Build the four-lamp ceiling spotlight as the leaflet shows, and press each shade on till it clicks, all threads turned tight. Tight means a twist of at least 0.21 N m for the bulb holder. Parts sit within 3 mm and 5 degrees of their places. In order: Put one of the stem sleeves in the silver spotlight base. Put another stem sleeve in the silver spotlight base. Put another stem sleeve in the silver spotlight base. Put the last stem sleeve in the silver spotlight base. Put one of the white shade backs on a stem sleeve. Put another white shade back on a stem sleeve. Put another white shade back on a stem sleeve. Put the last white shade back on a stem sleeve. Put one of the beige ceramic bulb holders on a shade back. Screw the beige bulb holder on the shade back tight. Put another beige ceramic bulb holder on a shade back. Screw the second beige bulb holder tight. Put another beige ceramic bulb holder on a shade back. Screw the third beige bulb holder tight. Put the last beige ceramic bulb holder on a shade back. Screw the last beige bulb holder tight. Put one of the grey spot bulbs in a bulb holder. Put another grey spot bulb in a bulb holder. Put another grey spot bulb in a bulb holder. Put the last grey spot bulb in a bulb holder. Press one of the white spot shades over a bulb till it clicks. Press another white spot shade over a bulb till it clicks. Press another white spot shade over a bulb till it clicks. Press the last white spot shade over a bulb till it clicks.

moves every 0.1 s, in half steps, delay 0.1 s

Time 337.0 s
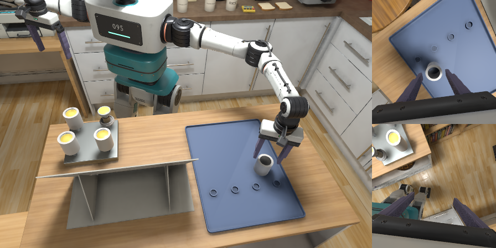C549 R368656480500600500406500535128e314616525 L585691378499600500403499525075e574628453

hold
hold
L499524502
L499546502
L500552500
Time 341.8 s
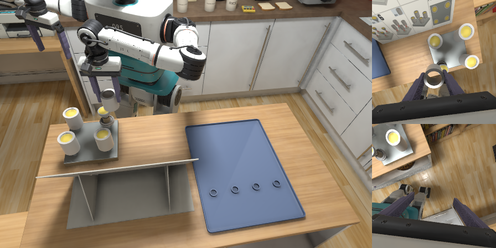C549 R368656480500600500406500535128e314616524 L432663421501600500400501496057e505612409

L464516508
L483512504
hold
hold
hold
hold
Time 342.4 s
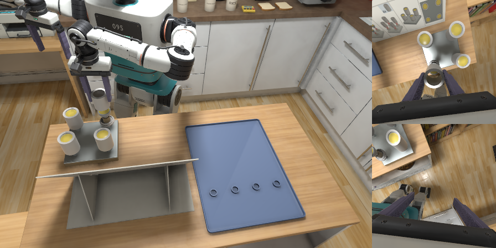C549 R368656480500600500406500535128e314616525 L427665422500600500400500496057e500613409

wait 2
L501516498
L501530498
L502530501e504508498
L500524500
L500522500
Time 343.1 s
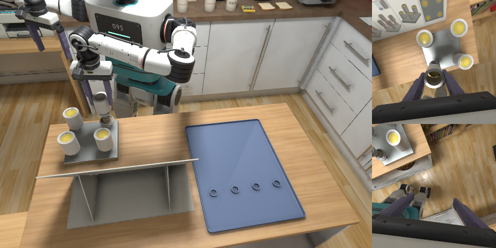C549 R368656480500600500406500535128e314616525 L428670422500600500400500496057e501615409

L500526500
L500534500
L500544500
L500548500
L500546500
